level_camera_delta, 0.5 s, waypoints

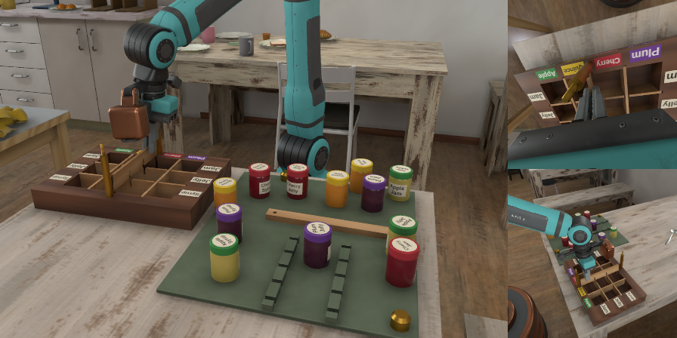R -238 387 968, -12 99 3, 96 12 -26, 4. Camera 467, 0 42 91, 100 1 0

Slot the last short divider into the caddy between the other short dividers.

R503504499500500498496
